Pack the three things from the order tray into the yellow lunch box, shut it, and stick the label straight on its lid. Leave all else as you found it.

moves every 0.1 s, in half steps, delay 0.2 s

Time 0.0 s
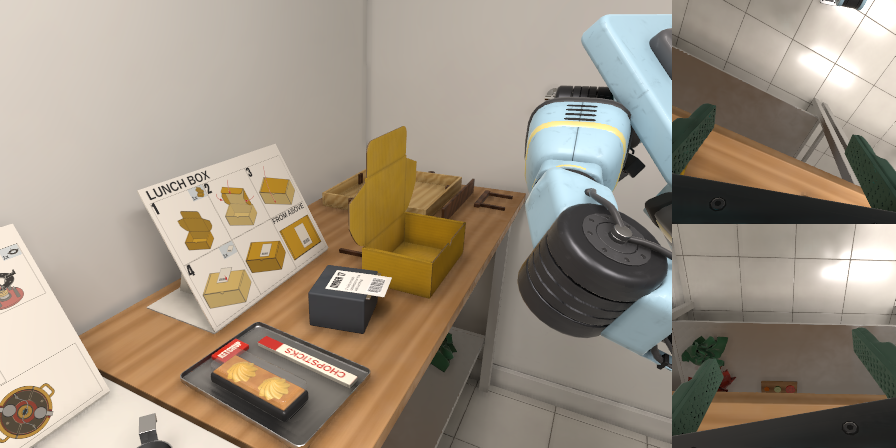C522 R623605486501600500473500404110e697536501 L584581414500600500473500404110e557551346

hold
R500496500 L500496500
R500488500e502494504 L500488500e500496504
R500476500e503486506 L500474500e501490505
R500464500e503478506 L500464500e504480505
R500454500500500500500e504474505 L503456499e506472506
R500454500e504470505 L503454499501500503500e507468504
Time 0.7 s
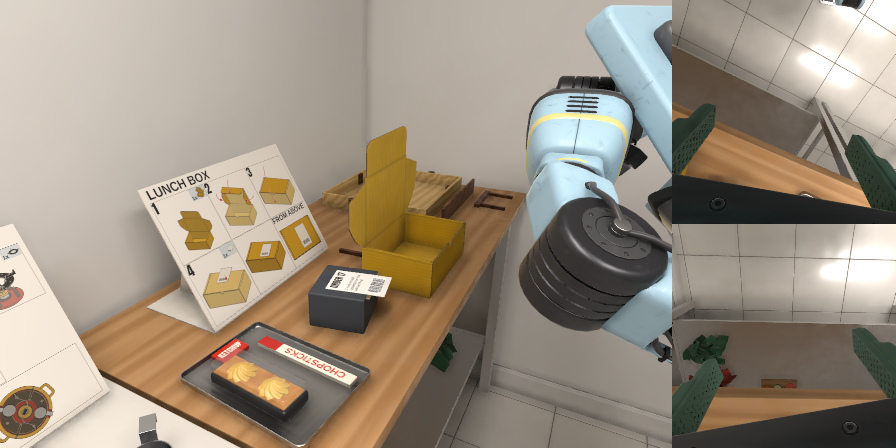C522 R623601486501600500473500404110e698534502 L585577414499600500473500404110e557550347

R500460500e501470505 L500458500e506466501
R500464500500500500500e501470505 L500464500e504468500
R500462500e502470504 L500462500e506466501
R500462500e502470504 L500462500e506466501
R501468498e501472505 L500468500e505470499
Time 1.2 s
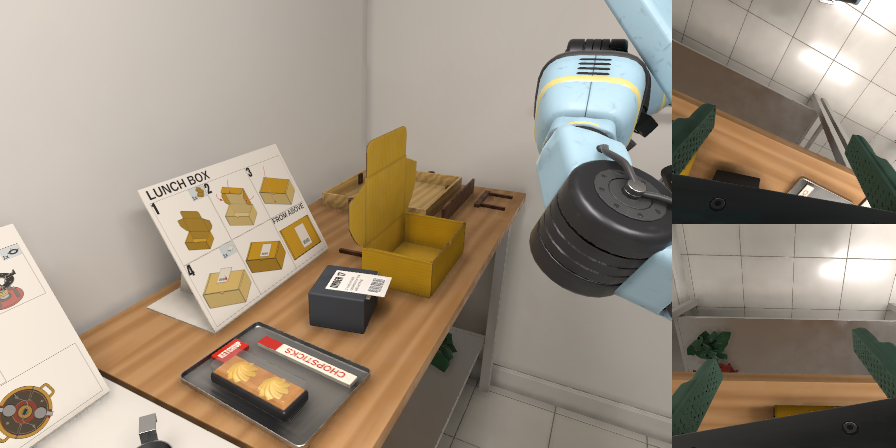C522 R623589486500600500473500404110e698526503 L585565414498600501473500404110e559541347

R500468500501500503500e501472505 L500466500e505468499
R500460500e503466506 L500460500e508462498
R500456500e500462507 L503456499e511458497
R500456500e498462508 L503458499e511458497
R502458501e498462508 L500460500e512458495
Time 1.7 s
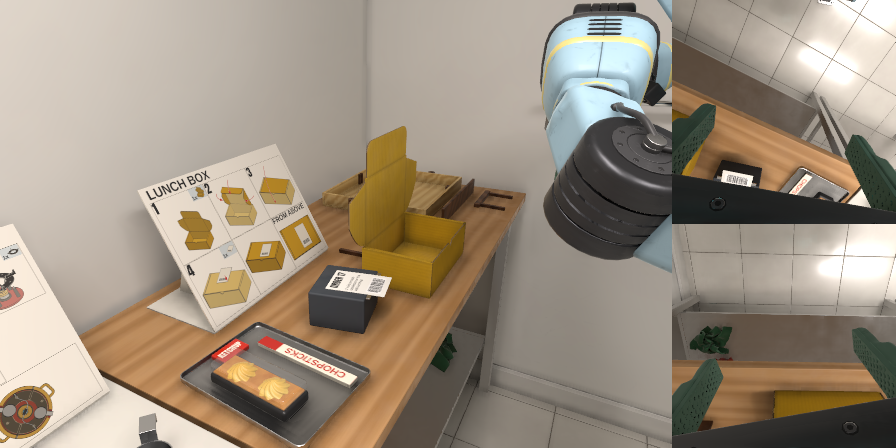C522 R624578486499600500473500404110e699518504 L585554414498600501473500404110e561532347

R502458501e499462509 L500456500499500502500e515456495
R500456500e499462509 L501454498e516456496
R500460500e498462508 L500460500e516460493
R500462500e498464508 L498464499e518464492
R500466500e495462509 L498468499501500498500e519466491
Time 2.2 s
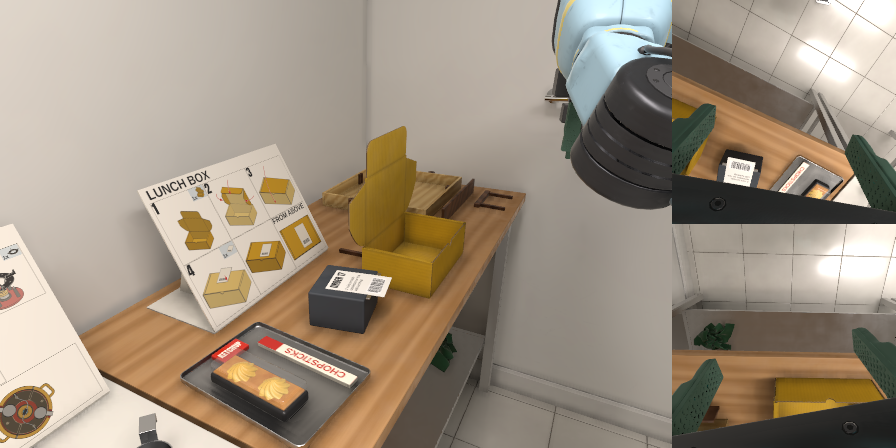C522 R624566486499600500473500404110e699507507 L585542414497600500473500404110e564520346

R500476500499500497500e493460508 L497476501e522472490
R498490499e491474504 L496490502499500497500e515490497
R497500501499500497500e491492504 L496504502e505508503
R497504501 L497508501
hold
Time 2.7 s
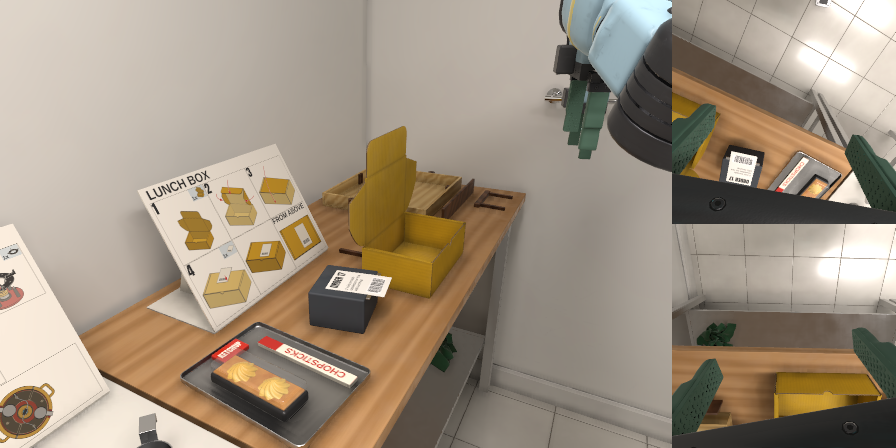C522 R624560486501600500473500404110e697498508 L585536414499600500473500404110e570512344

hold
L501496498500500500500
E503500
E520500
E550500
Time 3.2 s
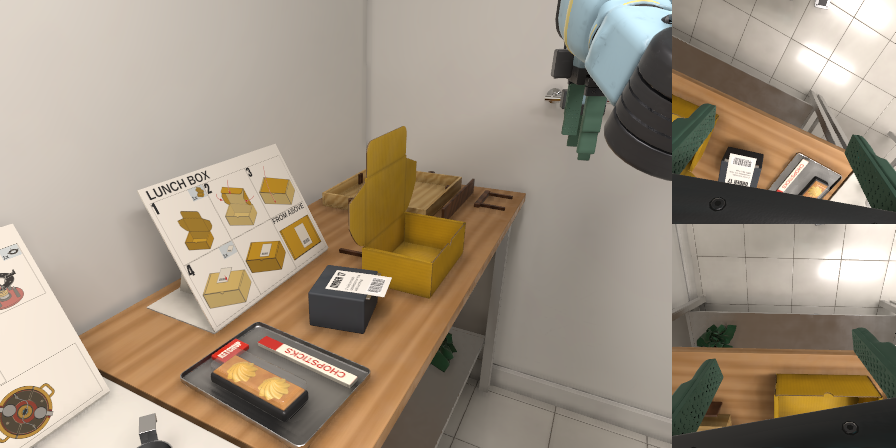C522 R623560486501600500473500404110e696498509 L584537414500600500473500404110e569514345

E584500
E612500
E625499
E622499
E601499
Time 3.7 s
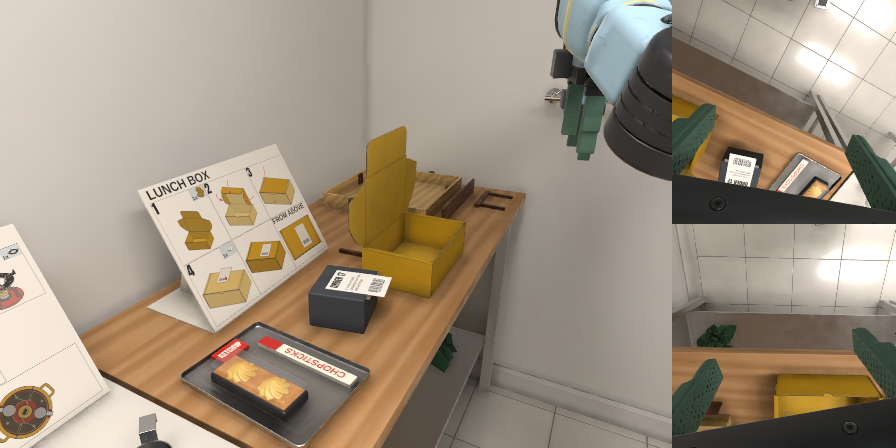C522 R623560486501600500473500404110e696498509 L584537414500600500473500404110e569514345

E567500
hold
hold
hold
hold
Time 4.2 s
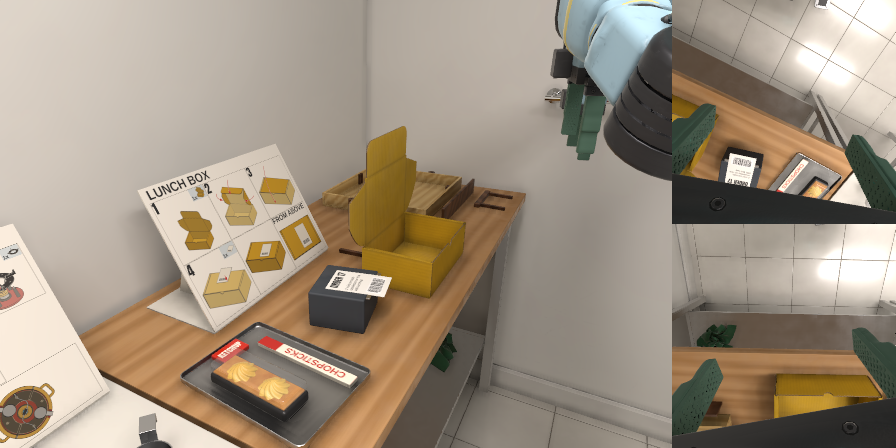C522 R623560486501600500473500404110e696498509 L584537414500600500473500404110e569514345

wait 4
R500500502
R499498504498500502500
R497498505497500505500
R497498507497502507500
R496498509495502507500
R494498510494500508500
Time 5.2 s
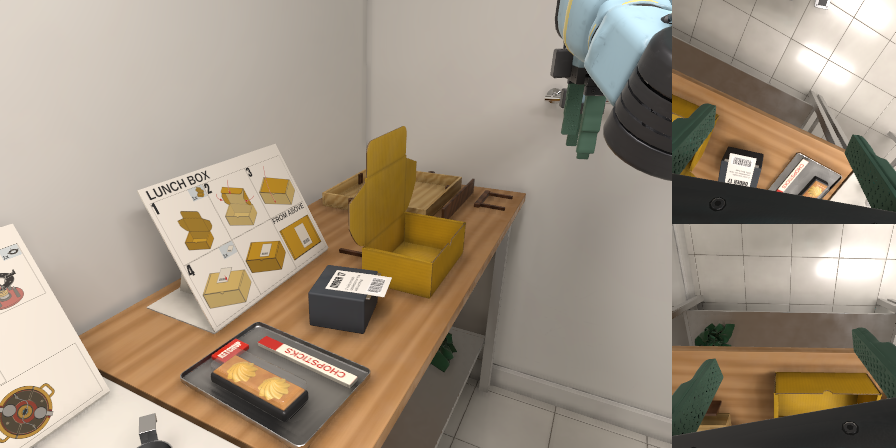C522 R623560487499600499473499404110e697499509 L584537414500600500473500404110e569514345

R492498510494500508500e512530508
R491498512494500510500e510534508
R488500511492498512500e510542510
R486498509492496512500e509542510
R483500508492496512500e500542510
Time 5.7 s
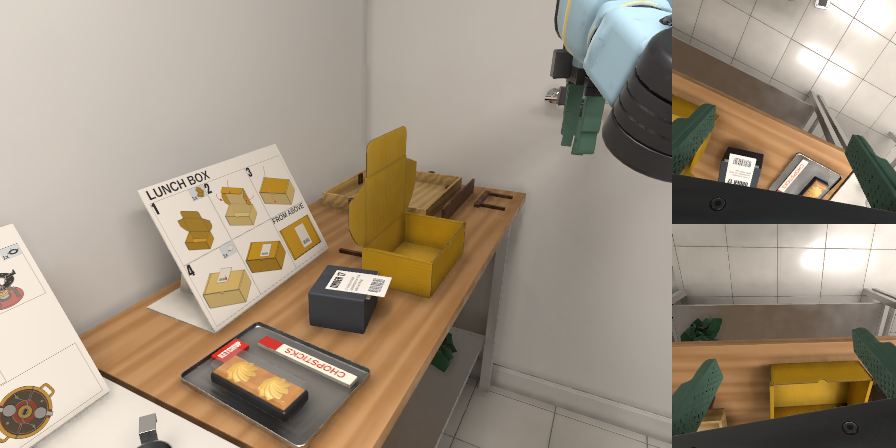C522 R621560489492599493473491404110e701507511 L584537414500600500473500404110e569514345

R477500505492496512500e497548513
R474498502493494514500e492548512
R471500500491490514500e488548511
R467498497493488514500e478544511
R463496492494488512500e472542513
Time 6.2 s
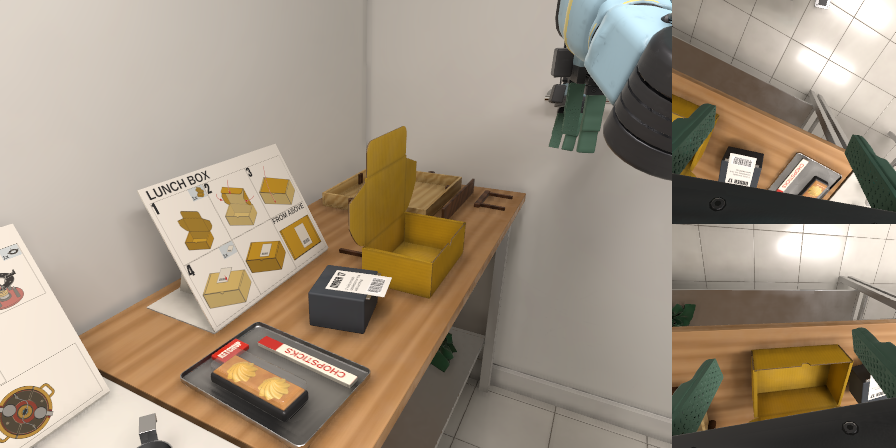C522 R616560491480597485479481404110e701519514 L584536414500600500473500404110e569514345

R458494489494486512500e466540512
R456490486497484513500e462536513
R455488484499484513500e457528510
R454486480501482512500e457520508
R454482478501482512500e450512505
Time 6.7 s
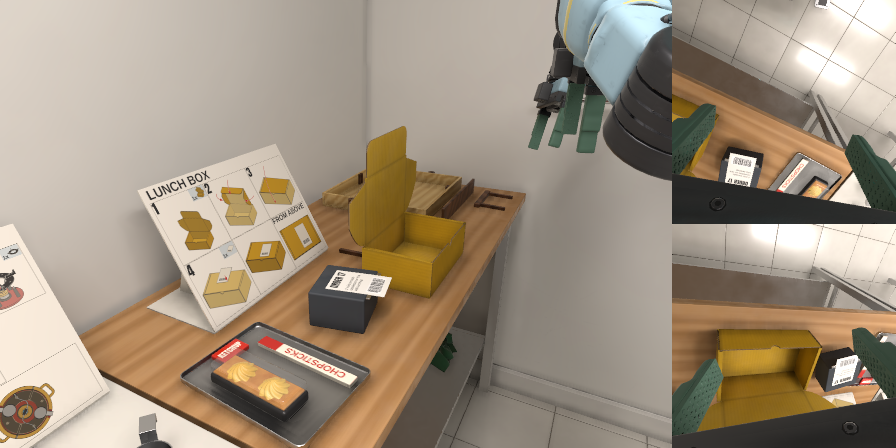C522 R605558489471593476494473404110e693531517 L584536414499600500473500404110e569513345

R454478478503480512500e448508504
R455480475506480509500e448504504
R457474475509482510500e451494501
R459472474509482510500e452488499
R464472476510484508500e454486498
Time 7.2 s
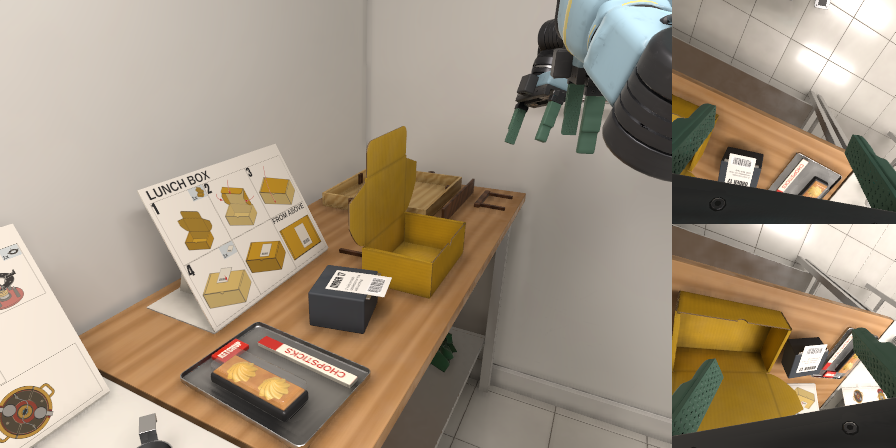C522 R593553482467590472514476404110e679534518 L584537414500600500473500404110e569514345

R466474477512486506500e454480496
R468472479512486506500e460476495
R473472480512486508500e468478495
R478476483512488506500e470480495
R480478484509490504500e474478494
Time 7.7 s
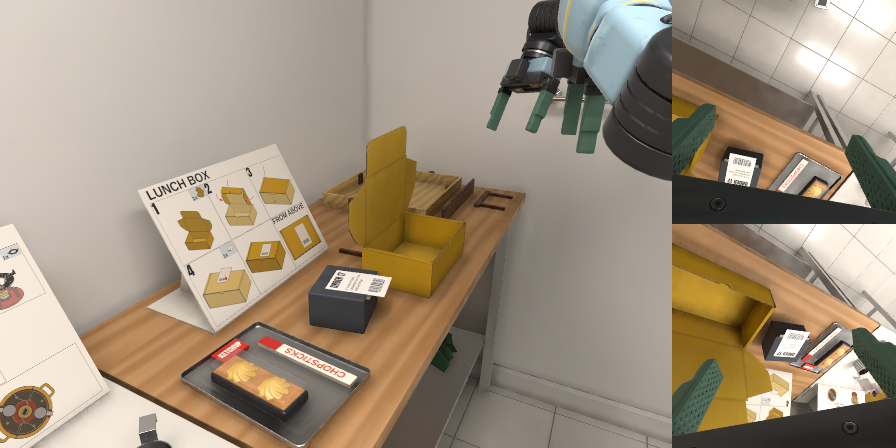C522 R583546477464590475529485405110e666529517 L584537414500600500473500404110e569513345

R483478488509492504500e480476494
R485482489509494504500e485480495
R490488492507494503500e485488495
R493488495505496503500e491488496
R495494497e495490497
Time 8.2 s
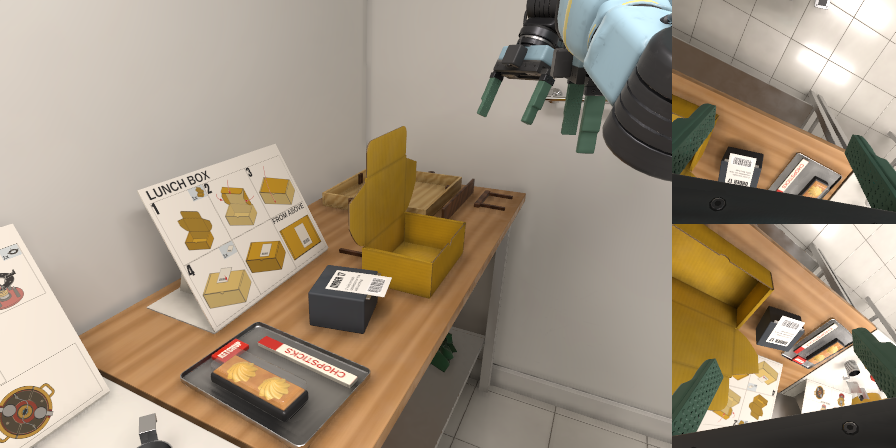C522 R577540472462591481539497408110e659523516 L584537414500600500473500404110e569514345

hold
hold
R500500500502500500500
R500500500
hold
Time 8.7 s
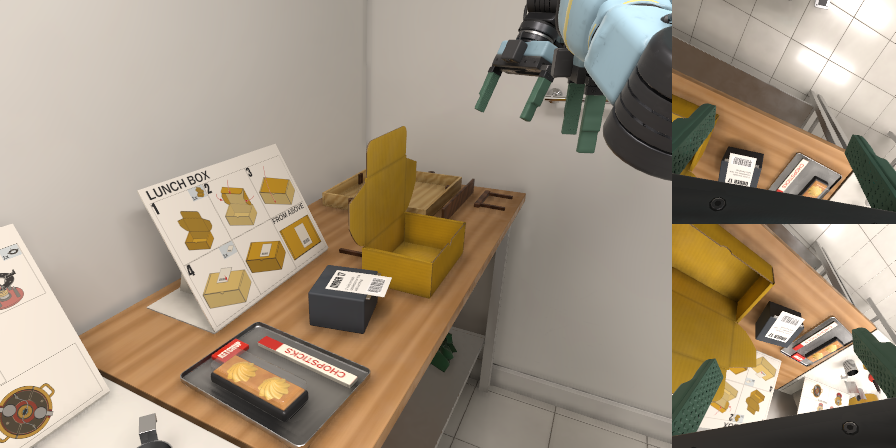C522 R576538471461591482541500409110e658521515 L584536414500600500473500404110e569514345

B502498497
B507493489
B514486477
B521479466
B527472457
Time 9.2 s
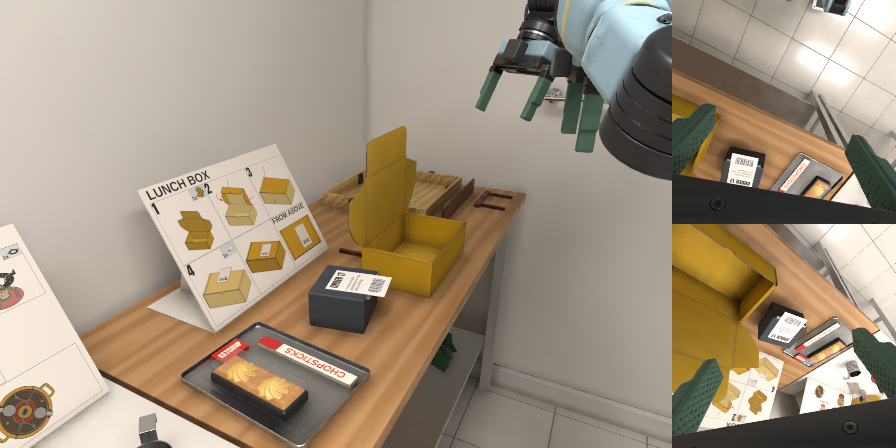C522 R577538472461591483540501409110e659521517 L585536415500600500472500404110e568514347

B531468450
B533466446
B533466446
B531468450
B527472456
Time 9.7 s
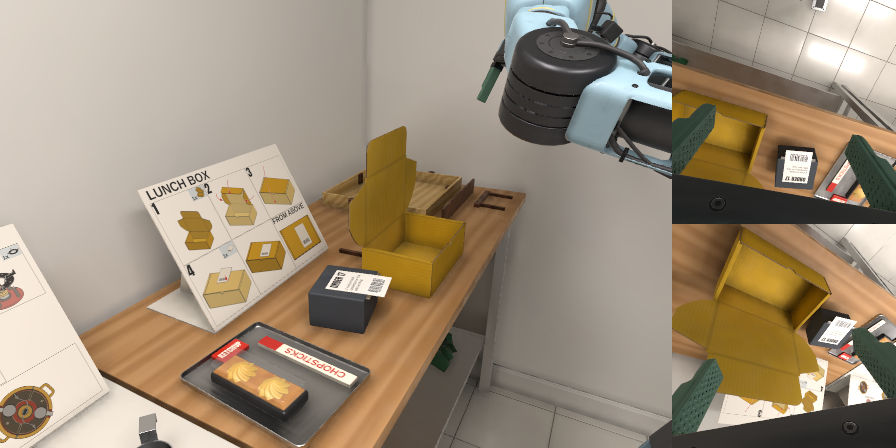C522 R585538506459591490524500403110e674521535 L583537448500600500456500410110e556514383

B522477463
B516483473
B509491485
hold
R500498493500500500500
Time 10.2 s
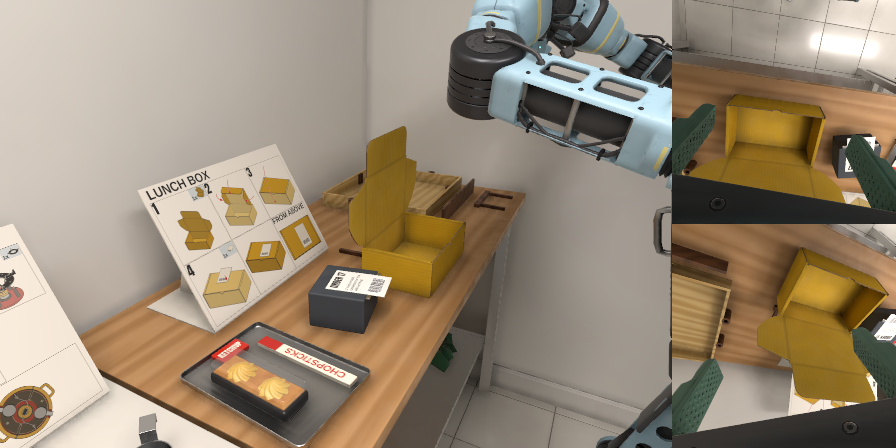C522 R598538535458591496509500400110e690521549 L587537479500600500443500418110e550514418

hold
R500500500
hold
hold
hold
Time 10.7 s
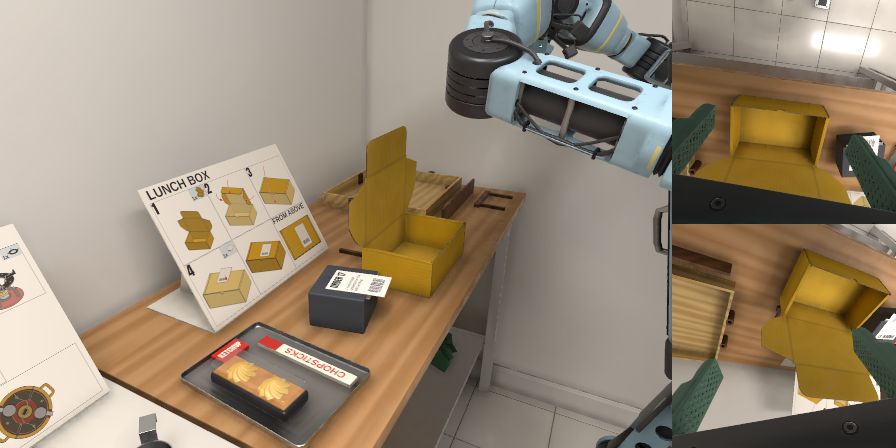C522 R599538535458591497508500400110e691521550 L587536479500600501442500419110e550514419

hold
L471512469e469488458
L441524438500498500500e440474415
L429526422e438468395
L429526422499498498500e450466392
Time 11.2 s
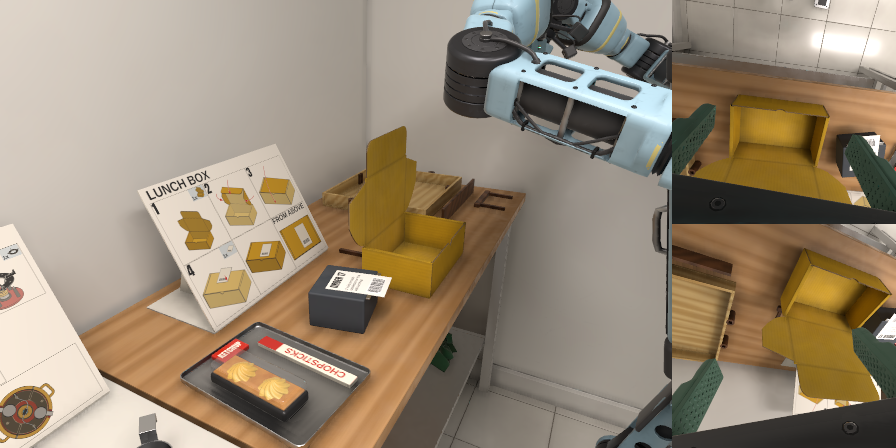C522 R599538536458591497508500400110e691521550 L585538477499600500442500419110e547513416

L433526424499498498500e461468392
L433526424500498500500e465490397
L431528426500498500500e467516407
L429528427e471526410
L431526426500496500500
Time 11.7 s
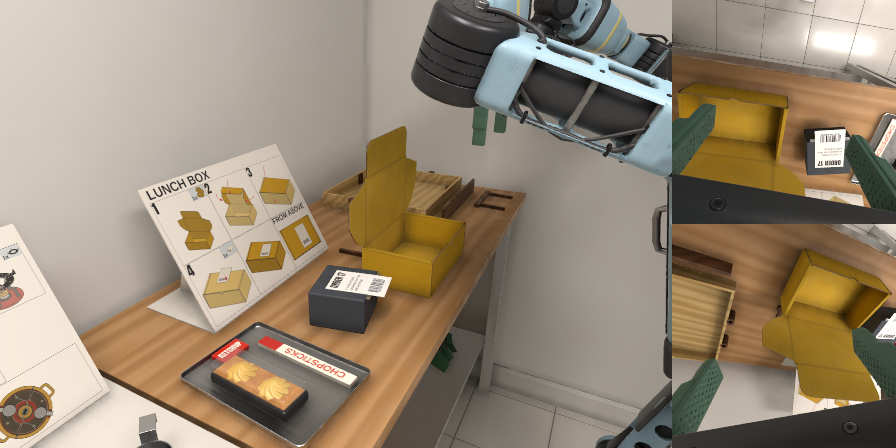C522 R599538536458591497508500400110e691521550 L566545456500600501443500418110e534506387

L434528426
L434528426497498499500
L434526426497498499500
L431526426
L431528426500498500500
